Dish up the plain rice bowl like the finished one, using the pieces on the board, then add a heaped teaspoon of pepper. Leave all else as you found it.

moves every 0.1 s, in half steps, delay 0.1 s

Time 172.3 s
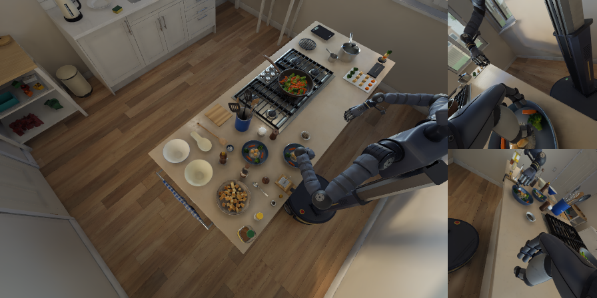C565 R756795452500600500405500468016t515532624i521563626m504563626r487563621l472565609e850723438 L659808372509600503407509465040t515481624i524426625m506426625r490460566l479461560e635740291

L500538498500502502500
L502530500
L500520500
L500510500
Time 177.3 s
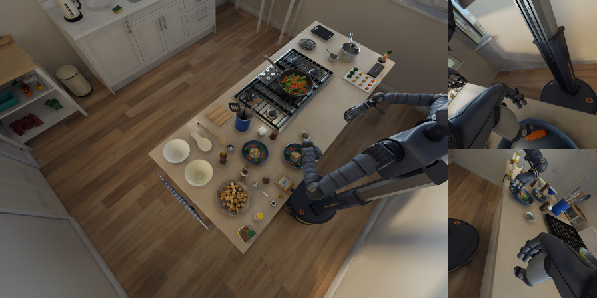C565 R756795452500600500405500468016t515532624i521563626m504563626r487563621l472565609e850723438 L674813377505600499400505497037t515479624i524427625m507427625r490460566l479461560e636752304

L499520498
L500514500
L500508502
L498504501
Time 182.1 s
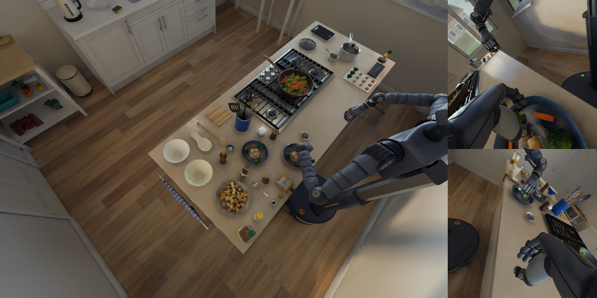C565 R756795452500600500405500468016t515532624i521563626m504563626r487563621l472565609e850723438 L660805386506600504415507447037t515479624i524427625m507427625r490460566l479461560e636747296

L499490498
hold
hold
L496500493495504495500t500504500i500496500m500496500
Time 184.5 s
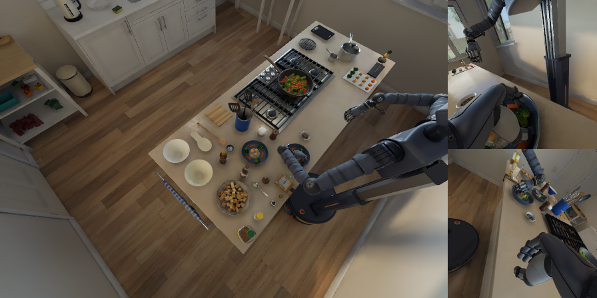C565 R756795452500600500405500468016t515532624i521563626m504563626r487563621l472565609e850723438 L651816369534588468408524470055t515488624i524419625m507418626r490460566l479461560e633753312

L492500508
L495498503
L500494498
L501480496
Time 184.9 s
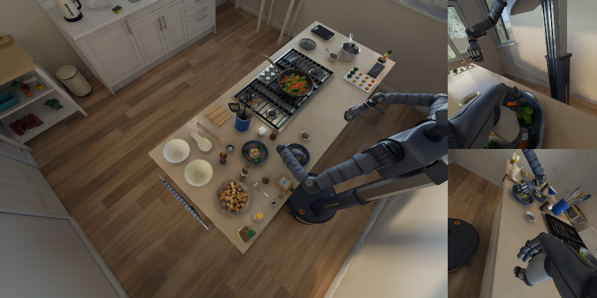C565 R756795452500600500405500468016t515532624i521563626m504563626r487563621l472565609e850723438 L650815370534589468408524470055t515488624i524419625m507418626r490460566l479461560e633753313

L501462496
L500442498
L500430498
L500438500
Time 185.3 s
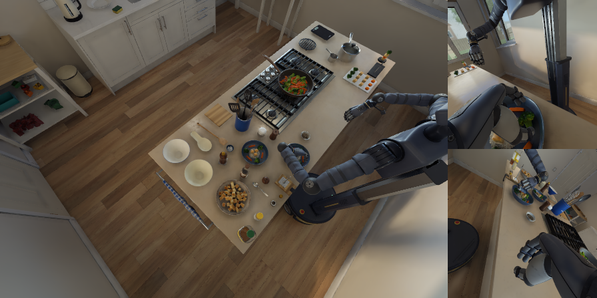C565 R756795452500600500405500468016t515532624i521563626m504563626r487563621l472565609e850723438 L650806370534589468408524470055t515488624i524419625m507418626r490460566l479461560e630747309

L502456500
L502478500
L500494500
hold
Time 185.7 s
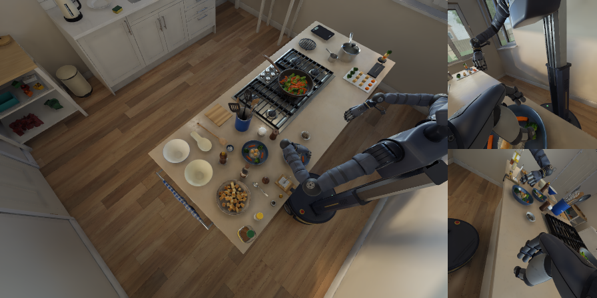C565 R756795452500600500405500468016t515532624i521563626m504563626r487563621l472565609e850723438 L650798370534589468408524470055t515488624i524419625m507418626r490460566l479461560e628745308

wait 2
Lt500503501i499496501m499505498
Lt500510501i497488501m498519489
Lt500518500i495481500m499532472
Lt500520498i494482498m500531460
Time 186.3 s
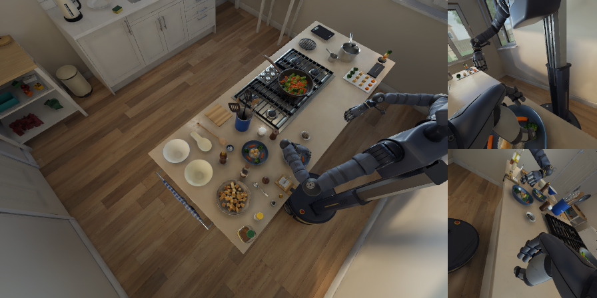C565 R756795452500600500405500468016t515532624i521563626m504563626r487563621l472565609e850723438 L650798370534589468408524470061t515498625i521406627m504438613r490460566l479461560e628745308

Li494489497m502518463
Lm501506478
hold
Lm500500497
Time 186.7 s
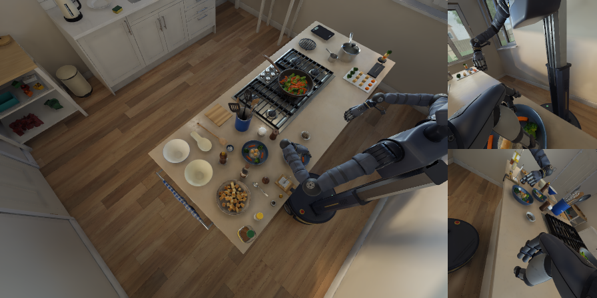C565 R756795452500600500405500468016t515532624i521563626m504563626r487563621l472565609e850723438 L650798370534589468408524470069t515512623i515399625m506456576r490460566l479461560e628745308

L498498500t500497501i500503500
L494490499495492505500t500489501i500511500
L489480495488482507500
L482470490486468509500t500489499i500506498
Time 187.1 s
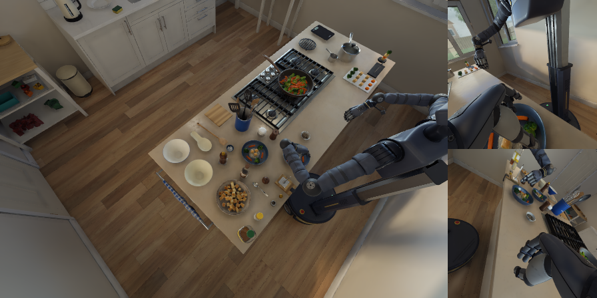C565 R756795452500600500405500468016t515532624i521563626m504563626r487563621l472565609e850723438 L649796369533588466409520463055t515502625i515410626m506456575r490460566l479461560e627742306

L475464486485456511500t500491495i500508488
L469464483487450511500t500489489i501511482
L467466482489448510500t501488484i501510485e508446438
Re499494504 L466468480489448510500t501489487i501509493e528474435
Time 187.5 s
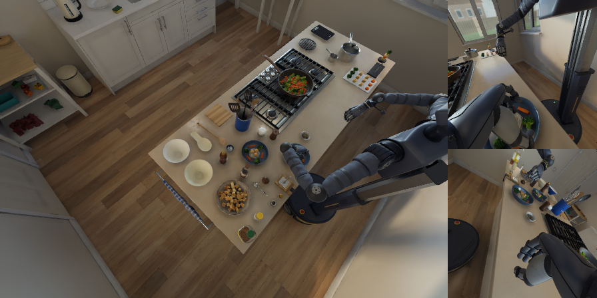C565 R756795451500600500405500468016t515532624i521563626m504563626r487563621l472565609e850723438 L643788366538588471427508432034t516488614i516422609m506456575r490460566l479461560e627729294

L464470477489448510500t501488492i501510498e544496434
L463470475489448510500t500490497i501511499
L461470472488448509500t501489499i501506500
L459474472488448509500i501505500e557530456
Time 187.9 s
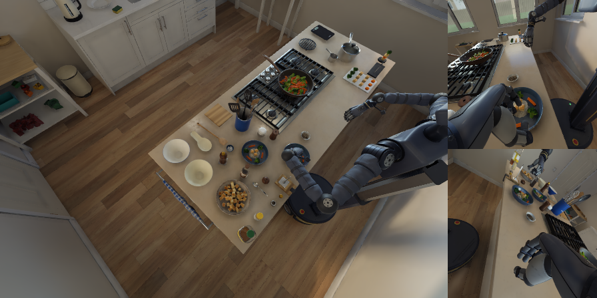C565 R756795452500600500405500468016t515532624i521563626m504563626r487563621l472565609e850722439 L634780360542589480464496407014t517474606i517433608m506456575r490460566l479461560e637729281

L459476472488448509500t501495500e561546467
L458478470486448507500t499506500i500503499m500500499e555540474
L456480467484448507500t499504499i500505499m500500497r500500498l500500498e549534483
L455484465484448507500t500499500i500501500m501500500r500500501l500501500e544528488
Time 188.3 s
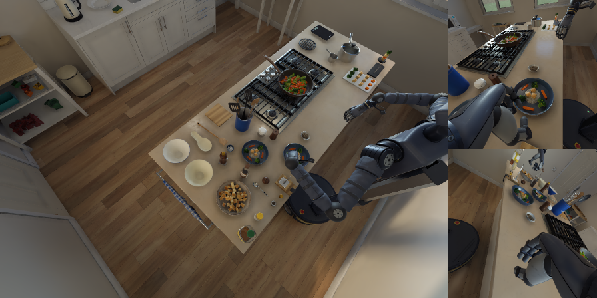C565 R756795452500600500405500468016t515532624i521563626m504563626r487563621l472565609e850722439 L625776355543590487499486401014t517475606i518437607m506456573r490460565l479461559e650738275

L453486462484448507500t501497500m500500501r500500501l500500501e534512485
L453490462484448507500t501496500l500500501e529514490
L454494460485448505500t500500499i500501499e525522498
L452500458483448504500t500499499i500503499m500500497r500500497l500500498e519514496
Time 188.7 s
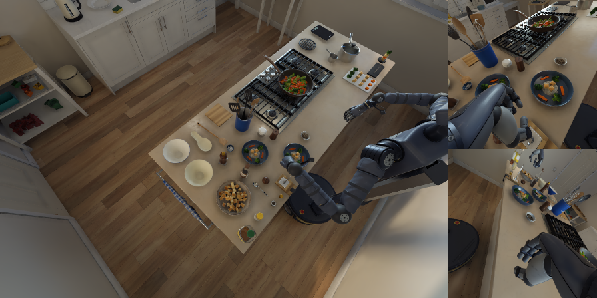C565 R756795451500600500405500468016t515532624i521563626m504563626r487563621l472565609e850722439 L615774346543590494539476411009t518471606i518437607m506456574r490460566l479461560e657742273

L450504458483450504500t500499500i500499500m500500501r500499500l501500500
L452510458483450504500i500499501m500500501
L453516456485448505500r500500501l500500501
L455520457485448505500
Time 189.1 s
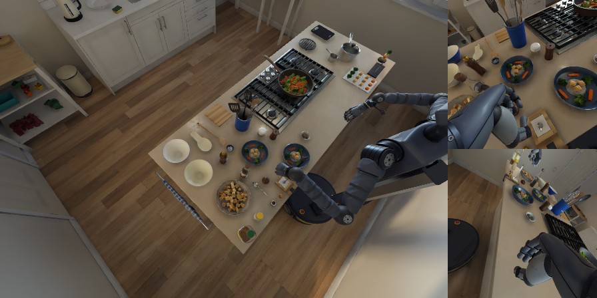C565 R756795452500600500405500468016t515532624i521563626m504563626r487563621l472565609e850722439 L604776337541591500570468437008t517470606i518437608m506456574r490459566l479461560e660742271

L456524459485448505500
L458530461485448505500
L460534462486448505500
L465538465486448507500
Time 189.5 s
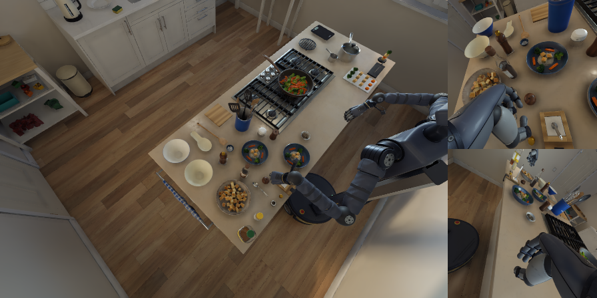C565 R756795452500600500405500468016t515532624i521563626m504563626r487563621l472565609e850722439 L595783328538592506590465473008t517470606i518437608m506456574r490460566l479461560e661743271

L468540468486448507500
L471542473486446507500
L473544475486446505500
L476546478486448505500
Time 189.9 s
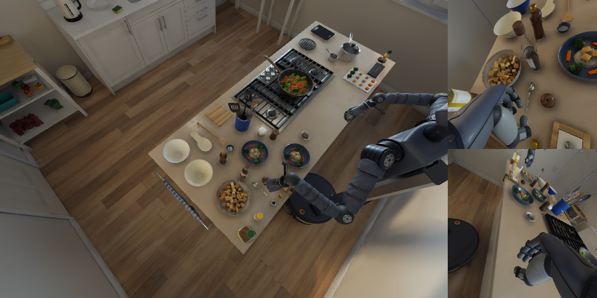C565 R756795452500600500405500468016t515532624i521563626m504563626r487563621l472565609e850722439 L587793321529595511593469520008t517470606i518437608m506456574r490460566l479461560e662747273

L480546481486448507500
L481548483488448507500e491520522
L485548486488450506500
L488544491489456504500
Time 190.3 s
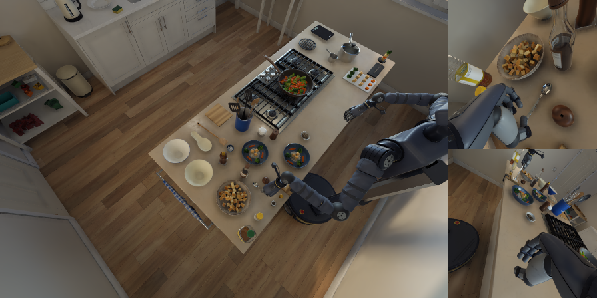C565 R756795452500600500405500468016t515532624i521563626m504563626r487563621l472565609e850722439 L583803318522597512582475552008t517470606i518437608m506456574r490460566l479461560e660752278

L491540496491464504500
L495536497493474503500
L499532498496482501500
L498518500498490501500
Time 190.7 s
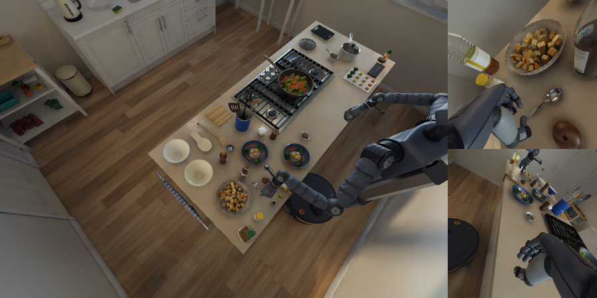C565 R756795452500600500405500468016t515532624i521563626m504563626r487563621l472565609e850722439 L582811317518598511569480570008t517470606i518437608m506456574r490460566l479461560e658756284

hold
hold
L500518500500502500500
L500536500
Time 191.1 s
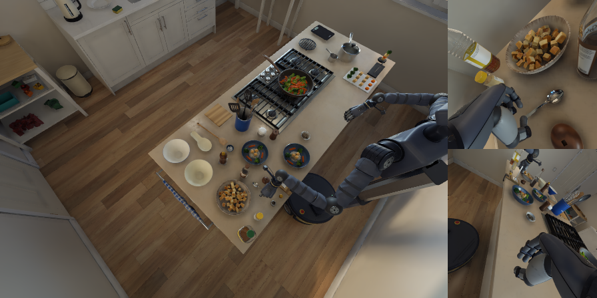C565 R756795452500600500405500468016t515532624i521563626m504563626r487563621l472565609e850722439 L582813317517598510568481570008t517470606i518437608m506456574r490460566l479461560e658757285

L500542500500502500500
L498538500e501504504
L500530500
L500522500
